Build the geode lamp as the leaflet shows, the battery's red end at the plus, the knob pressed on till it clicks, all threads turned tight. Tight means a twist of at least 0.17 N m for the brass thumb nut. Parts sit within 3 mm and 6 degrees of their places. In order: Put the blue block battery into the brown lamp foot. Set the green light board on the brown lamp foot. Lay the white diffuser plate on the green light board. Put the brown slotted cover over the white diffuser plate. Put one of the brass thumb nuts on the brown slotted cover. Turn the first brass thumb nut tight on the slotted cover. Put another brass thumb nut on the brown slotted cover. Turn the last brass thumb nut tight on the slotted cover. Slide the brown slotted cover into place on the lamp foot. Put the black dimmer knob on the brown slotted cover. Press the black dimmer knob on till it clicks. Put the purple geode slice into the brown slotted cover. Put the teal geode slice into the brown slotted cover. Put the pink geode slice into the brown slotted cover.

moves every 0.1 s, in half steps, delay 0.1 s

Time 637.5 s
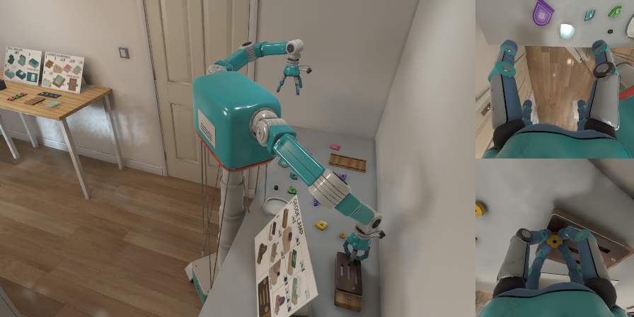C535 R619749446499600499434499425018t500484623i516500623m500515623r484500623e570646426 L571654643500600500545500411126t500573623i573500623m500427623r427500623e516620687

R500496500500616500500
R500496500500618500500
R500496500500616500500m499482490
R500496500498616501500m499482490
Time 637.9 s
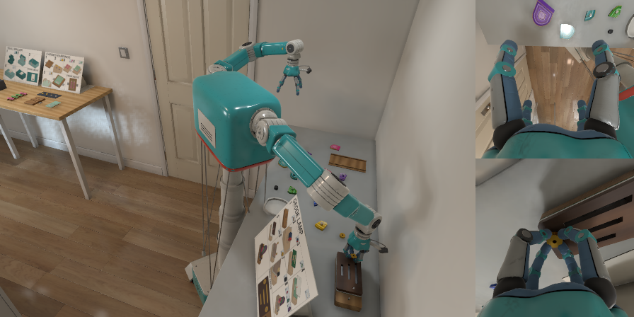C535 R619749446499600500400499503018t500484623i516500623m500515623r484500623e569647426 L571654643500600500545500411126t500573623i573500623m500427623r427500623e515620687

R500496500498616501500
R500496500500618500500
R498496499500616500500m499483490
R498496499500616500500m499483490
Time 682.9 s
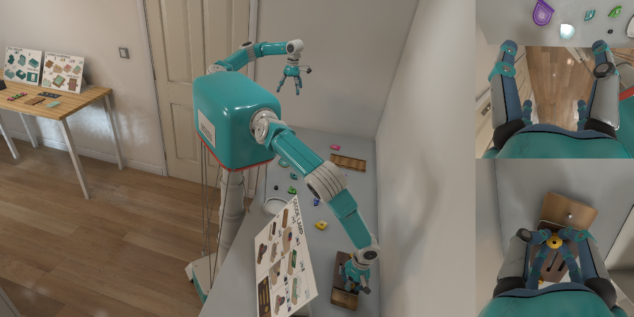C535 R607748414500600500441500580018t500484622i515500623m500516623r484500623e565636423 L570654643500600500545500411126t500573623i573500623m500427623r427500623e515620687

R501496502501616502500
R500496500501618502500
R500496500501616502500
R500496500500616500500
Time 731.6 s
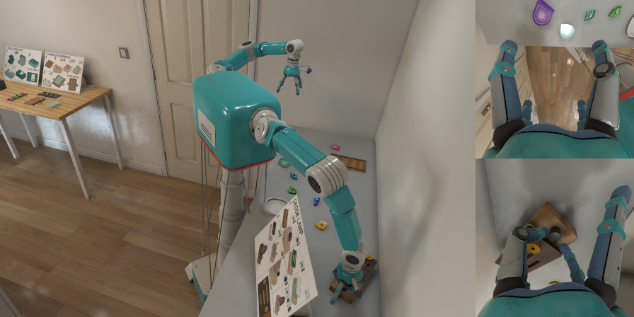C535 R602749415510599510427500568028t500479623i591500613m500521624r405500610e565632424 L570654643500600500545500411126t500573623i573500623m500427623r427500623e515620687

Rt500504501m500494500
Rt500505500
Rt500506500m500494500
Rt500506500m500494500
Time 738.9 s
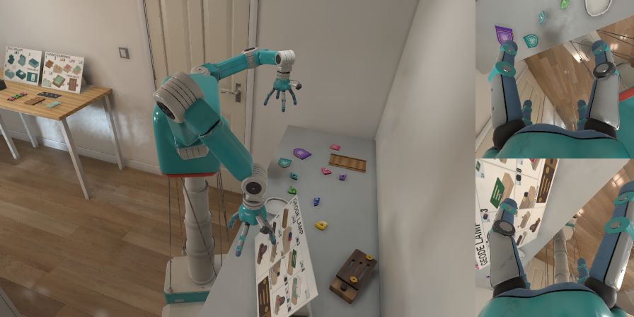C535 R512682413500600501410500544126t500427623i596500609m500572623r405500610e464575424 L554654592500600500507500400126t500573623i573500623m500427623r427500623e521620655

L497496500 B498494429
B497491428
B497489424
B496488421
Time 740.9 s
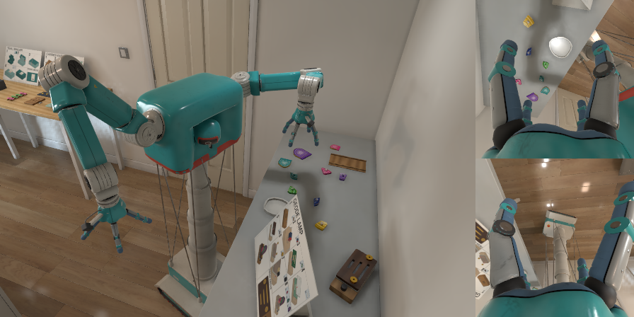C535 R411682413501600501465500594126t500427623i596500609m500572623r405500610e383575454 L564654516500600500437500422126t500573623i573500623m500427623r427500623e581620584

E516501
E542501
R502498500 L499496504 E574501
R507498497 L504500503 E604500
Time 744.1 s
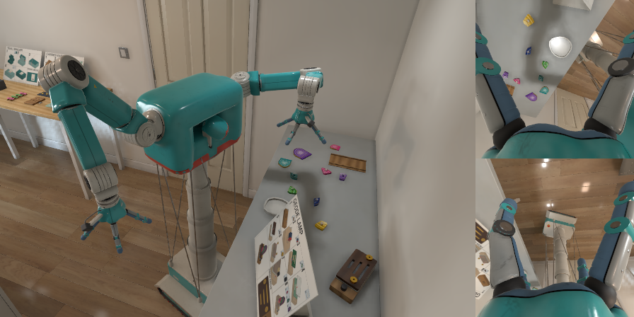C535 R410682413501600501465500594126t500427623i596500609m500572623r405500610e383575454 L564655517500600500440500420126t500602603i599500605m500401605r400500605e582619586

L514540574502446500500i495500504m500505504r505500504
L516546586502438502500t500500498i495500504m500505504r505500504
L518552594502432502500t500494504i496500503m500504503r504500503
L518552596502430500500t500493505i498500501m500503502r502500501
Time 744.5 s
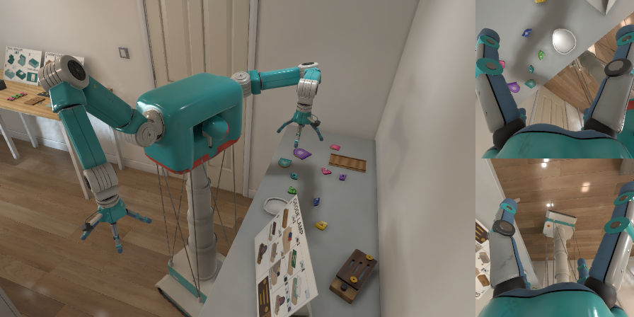C535 R410682413501600501465500594126t500427623i596500609m500572623r405500610e383575454 L567664532499600500474500403126t500593610i589500613m500411613r411500613e582620603

L518552598502428500500t500498502i497500502m500503502r503500502
L518552596502428500500t500497502i499500500m500501500r501500500
L520552596502428500500
L520554596502430500500
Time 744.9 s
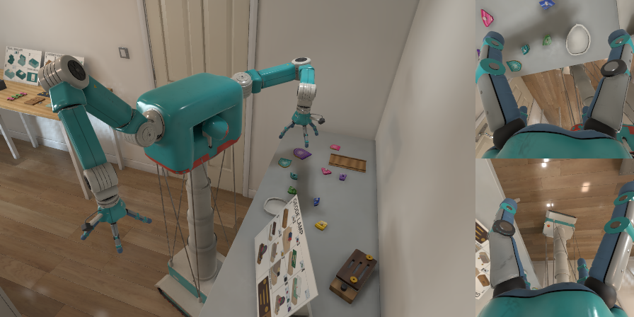C535 R410682413501600501465500594126t500427623i596500609m500572623r405500610e383575454 L571676553499600501528501404126t500588614i585500615m500415616r415500615e577621625

L518552596502430500500
L518552596502430498500
L520552596504430498500
L520552596504428500500
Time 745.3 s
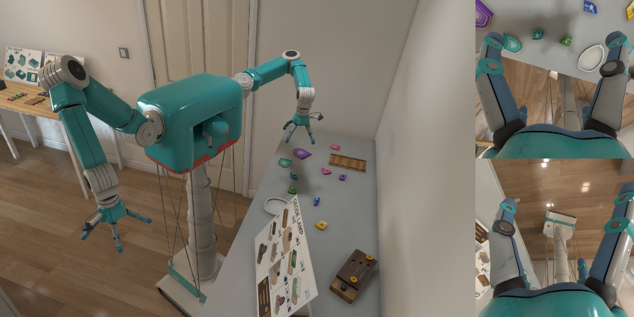C535 R410682413501600501465500594126t500427623i596500609m500572623r405500610e383575454 L576688574499600501574502433126t500586615i585500615m500415615r415500615e566618644

L520552596502428500500
L520554596502428498500
L520552596502430498500
L520552598504430498500
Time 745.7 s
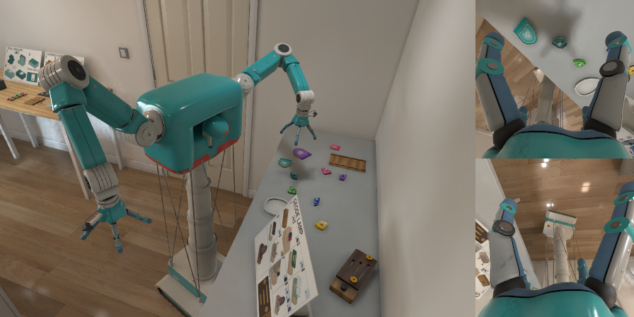C535 R410682413501600501465500594126t500427623i596500609m500572623r405500610e383575454 L580701595498600502598503481126t500586615i585500615m500415615r415500615e555613653

L520552596504430498500
L520554596504428498500
L520552596504428498500
L520552596504430498500
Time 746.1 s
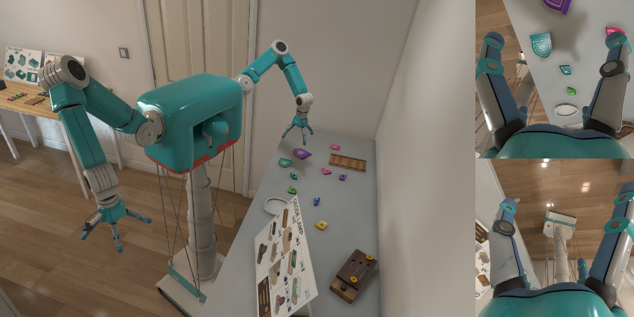C535 R410682413501600501465500594126t500427623i596500609m500572623r405500610e383575454 L585713617497600503594502535126t500586615i585500615m500415615r415500615e551611656

L520554596502430498500
L520554596502430498500
L520556596504430496500
L518560592506434496500
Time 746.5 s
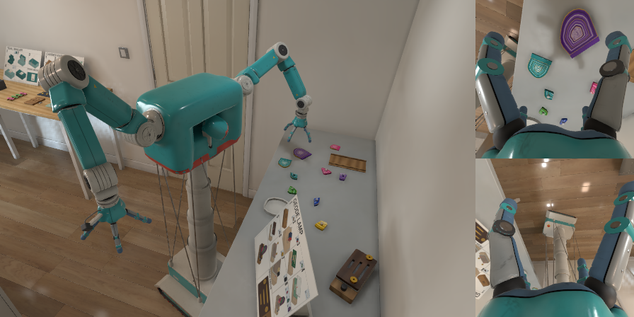C535 R410682413501600501465500594126t500427623i596500609m500572623r405500610e383575454 L589725638496600503562500578126t500586615i585500615m500415615r415500615e552614656

L516564586504438498500
L514566570502448498500
L512566552502462498500
L506556530502478498500
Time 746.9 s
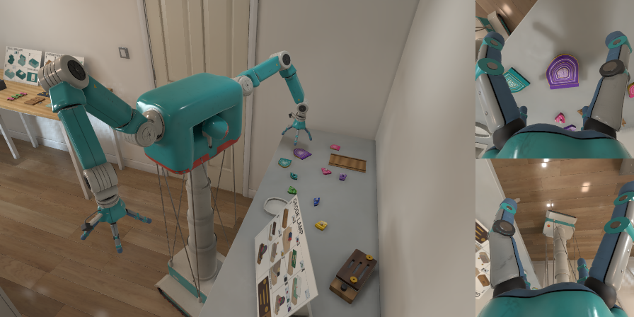C535 R410682413501600501465500594126t500427623i596500609m500572623r405500610e383575454 L593740656496600504521497598126t500586615i585500615m500415615r415500615e556624656

L502540514
L500518504502498500500
L500504500
hold
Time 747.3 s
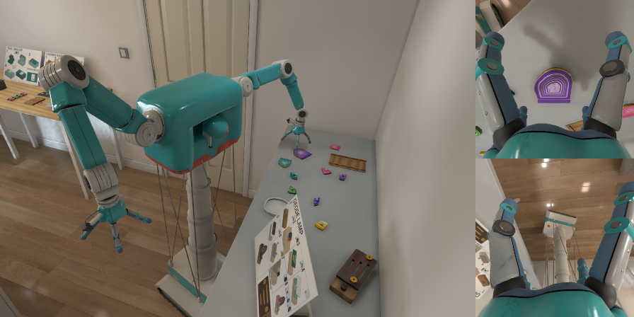C535 R410682413501600501465500594126t500427623i596500609m500572623r405500610e383575454 L594749660496600504510496599126t500586615i585500615m500415615r415500615e559633654

hold
hold
hold
hold
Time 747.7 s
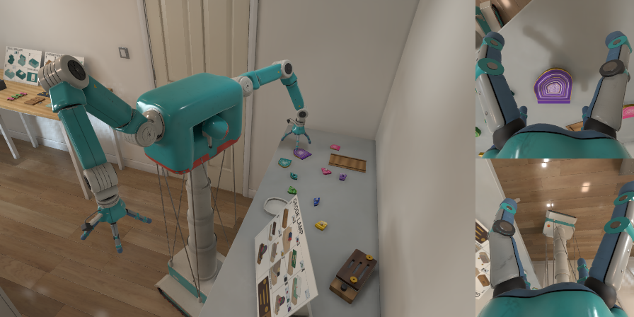C535 R410682413501600501465500594126t500427623i596500609m500572623r405500610e383575454 L594749660496600505510496599126t500586615i585500615m500415615r415500615e559633654

L500494500
hold
hold
hold
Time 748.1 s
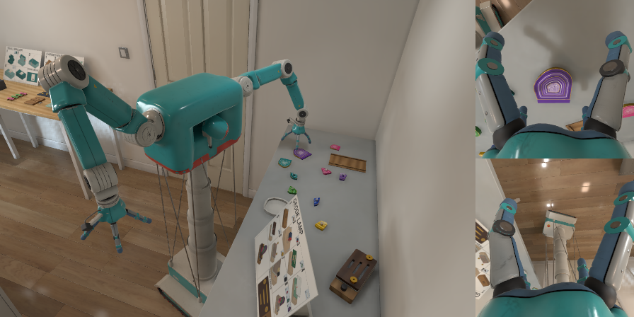C535 R410682413501600501465500594126t500427623i596500609m500572623r405500610e383575454 L594749660496600505510496599126t500586615i585500615m500415615r415500615e559633654

L498508498
L496520496e510516490
L496530496
L498534496
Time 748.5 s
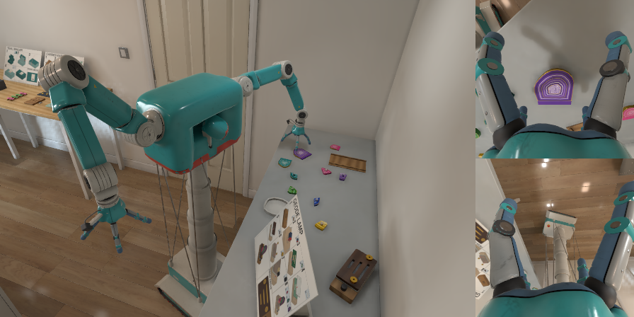C535 R410682413501600501465500594126t500427623i596500609m500572623r405500610e383575454 L593751659496600505510496599126t500586615i585500615m500415615r415500615e560634654

L496536500
L498532500
L500522500
L500514500
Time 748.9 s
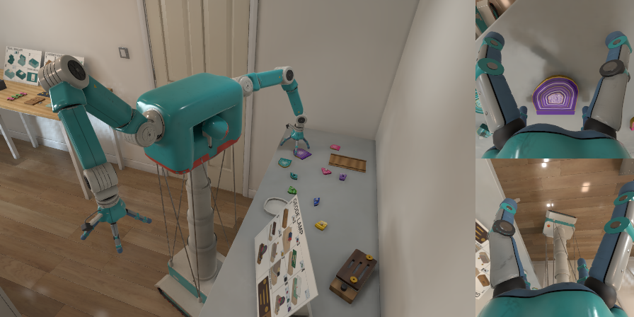C535 R410682413501600501465500594126t500427623i596500609m500572623r405500610e383575454 L593759659496600505510496599126t500586615i585500615m500415615r415500615e561641652

hold
L500500500
hold
hold
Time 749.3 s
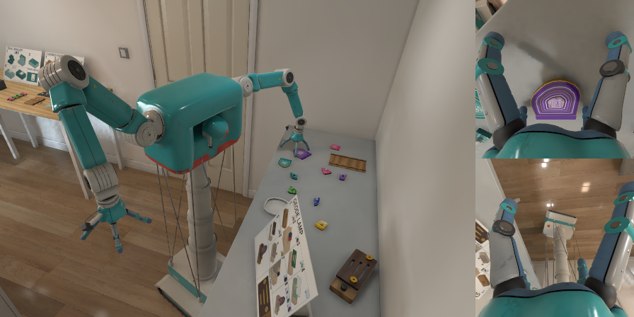C535 R410682413501600501465500594126t500427623i596500609m500572623r405500610e383575454 L593761659496600505510496599126t500586615i585500615m500415615r415500615e561643651

hold
hold
L500500500
hold
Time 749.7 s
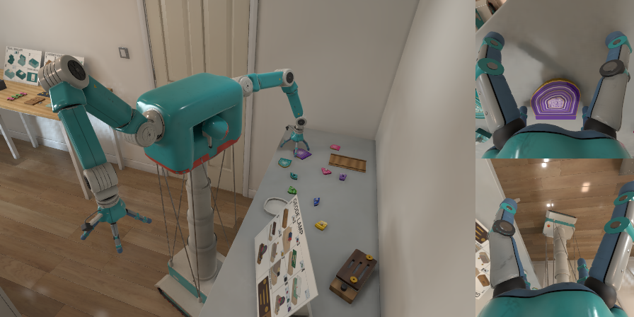C535 R410682413501600501465500594126t500427623i596500609m500572623r405500610e383575454 L593761659496600505510496599126t500586615i585500615m500415615r415500615e561643651

L498500502
L498500502
L500500500
L500500500t500491506i494500505m500507505r506500505
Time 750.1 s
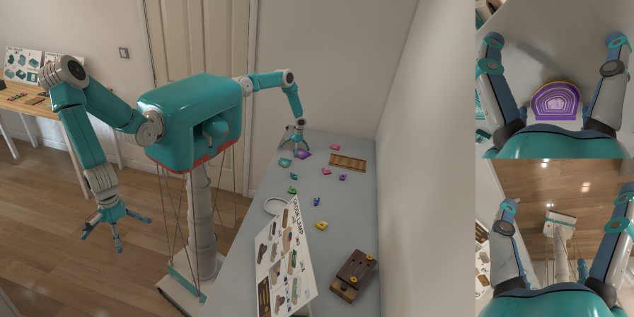C535 R410682413501600501465500594126t500427623i596500609m500572623r405500610e383575454 L593761659496600505510496599126t500586615i585500615m500415615r415500615e561644651

Lt500488508i490500507m500510507r510500507
Lt500488507i489500507m500511507r511500507
Lt500489503i487500505m500512505r513500505
Lt500492501i487500503m500513503r513500503
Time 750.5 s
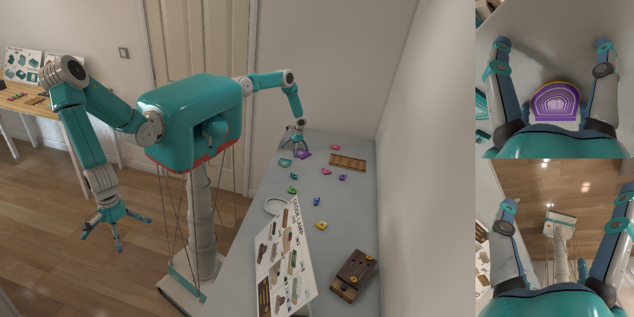C535 R410682413501600501465500594126t500427623i596500609m500572623r405500610e383575454 L593762659496600505510496599126t500575622i577500621m500422620r422500620e561644651

L498500500500500500500i490500501m500507502r506500502
Li495500500m500498500r497500500
Lt500498500i496500500r497500500
Lt500499500m500498500
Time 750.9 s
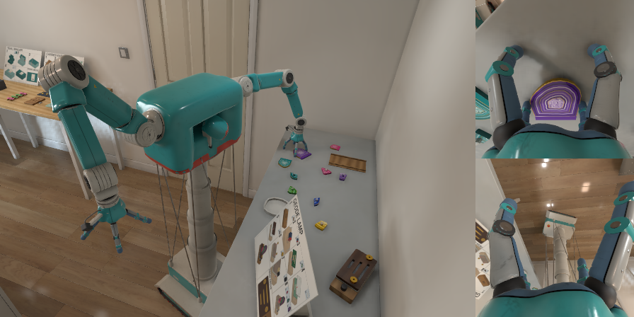C535 R410682413501600501465500594126t500427623i596500609m500572623r405500610e383575454 L593762659496600504510496599126t500567623i564500623m500425621r425500621e561644651

Lt500498499m500499499r499500499
Lm500499499
Lt500498500
Lt500498500
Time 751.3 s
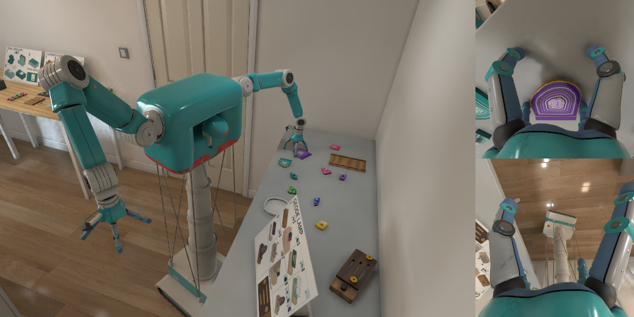C535 R410682413501600501465500594126t500427623i596500609m500572623r405500610e383575454 L593762659496600504510496599126t500564623i562500624m500424621r423500621e561644651

Lm500499500r499500500
hold
Lt500499500
hold
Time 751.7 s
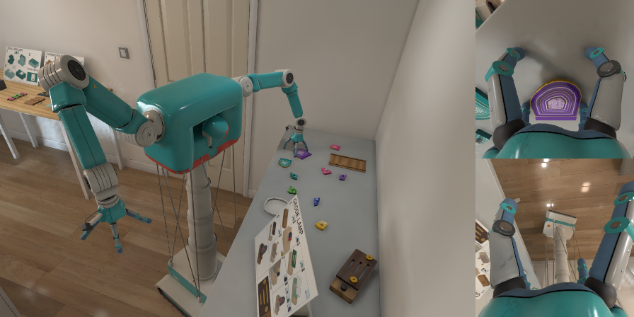C535 R410682413501600501465500594126t500427623i596500609m500572623r405500610e383575454 L593762659496600504510496599126t500562623i562500624m500422620r422500620e561644651

Lt500501501
Lt500500501i494500501m500508503r508500503
Lt500494502i486500502m500516506r516500506
Lt500487502i478500501m500524507r524500507
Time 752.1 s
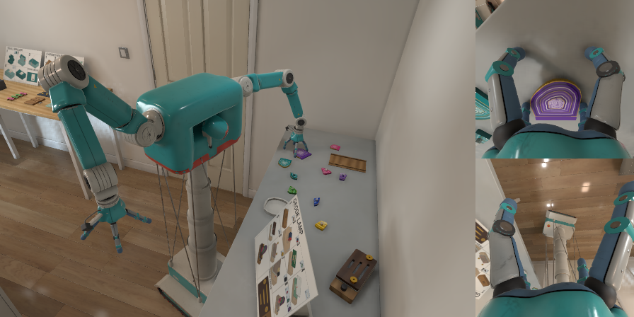C535 R410682413501600501465500594126t500427623i596500609m500572623r405500610e383575454 L593762659496600504510496599126t500563624i561500624m500423621r423500621e561644651

Lt500488501i481500500m500524506r524500506
hold
Lt500497500
Li499500500m500521505r521500505
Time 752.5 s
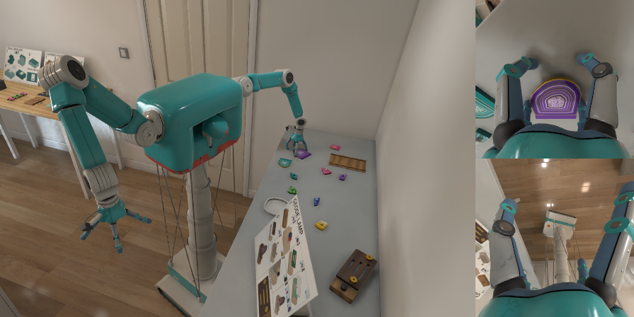C535 R410682413501600501465500594126t500427623i596500609m500572623r405500610e383575454 L593761658497600504510496599109t500550625i540500625m500427623r428500623e561644651

Lt500512498i523500499m500513500r513500500
Lm500515500r515500500
Lt500510498i522500498m500517500r516500500
Li512500497m500519501r519500501
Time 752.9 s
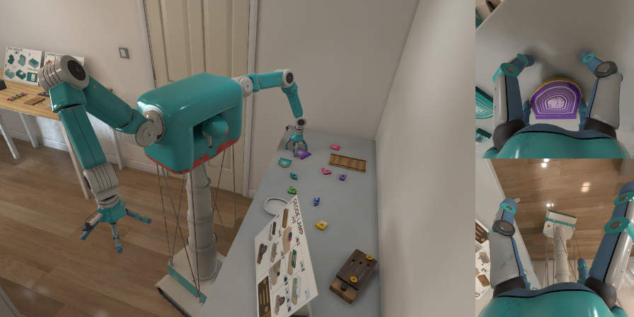C535 R410682413501600501465500594126t500427623i596500609m500572623r405500610e383575454 L593762659496600504510496599116t500558624i553500625m500427620r428500621e561644651

Li503500499m500521503r521500503
Lm500523503r523500503
Li498500500m500525504r525500504
L500488500m500527504r527500504
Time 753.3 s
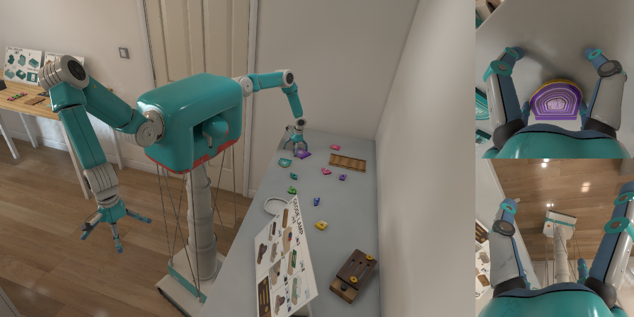C535 R410682413501600501465500594126t500427623i596500609m500572623r405500610e383575454 L593762659496600505510496599120t500561623i563500623m500428619r428500619e561644651

L500468500i499500500m500529504r529500504
L500446502498500498500m500531505r531500505
L498426502492500494500m500534505r533500505
L498426500492500494500m500536505r535500505
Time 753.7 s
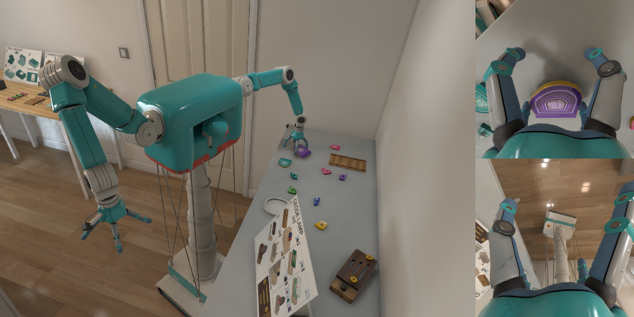C535 R410682413501600501465500594126t500427623i596500609m500572623r405500610e383575454 L593756659497600504510496599119t500562623i561500623m500428619r429500619e561638653

L498442500494500496500m500538504r537500504
L500464498m500539504r540500504
Lm500541503r542500503
L502496500m500543503r544500503
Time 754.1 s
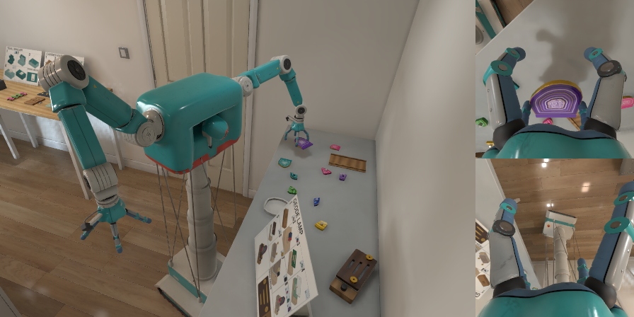C535 R410682413501600501465500594126t500427623i596500609m500572623r405500610e383575454 L593744659500600500510500599119t500562623i561500623m500429620r428500620e557627656

Lm500545502r545500502
Lm500547502r547500502
Lm500549501r548500501
Lm500550500r549500500
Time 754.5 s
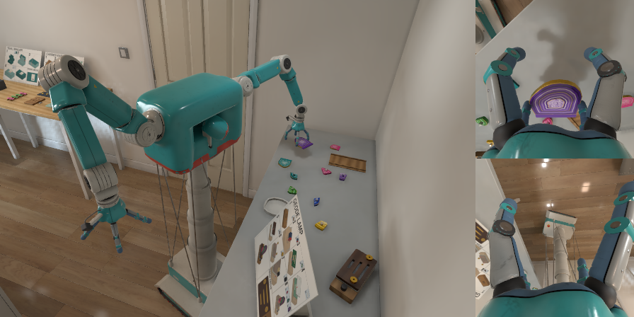C535 R410682413501600501465500594126t500427623i596500609m500572623r405500610e383575454 L593743659500600500510500599119t500561623i561500623m500429620r429500621e557627656

Lm500551500r550500500
hold
L498496500 B503500496
B510500485
